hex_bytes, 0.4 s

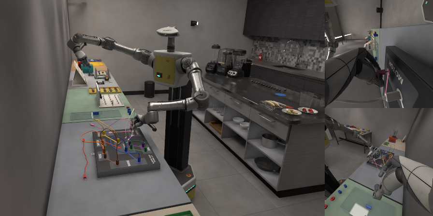R -574 337 1977, 42 89 18, 40 -1 -92, 14, tips 16 29 122, 18 73 123, 7 47 80, -11 44 71. L -201 694 1613, -80 59 2, 6 11 -99, 1, tips 18 -38 121, 20 -62 123, 7 -49 67, -11 -47 60. Base. Camera 759, 1 32 95, 100 -4 0

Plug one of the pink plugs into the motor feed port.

800800800800800800DCB80080080080080080080080080080080080084C80A84A800800800FF18187C67D08148317CC800800800800800800800800800
